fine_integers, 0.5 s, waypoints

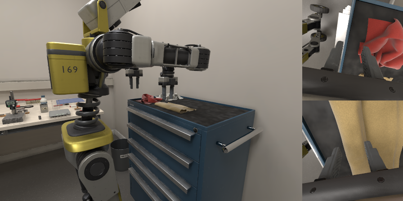R 440 18 462, 0 0 -100, 100 0 0, 44. L 351 273 506, 0 0 -100, 100 1 0, 35. Base. Camera -117 -626 614, 55 81 -20, 83 -56 0
44047,1818,46227,-22165,-22260,3,4391,35094,27284,50581,-22157,-22271,41,3527,0,0,0

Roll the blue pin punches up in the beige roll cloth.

46238,-2081,46227,-22258,-22216,-56,2084,40330,22531,49581,-22158,-22271,41,2627,-1,7,4
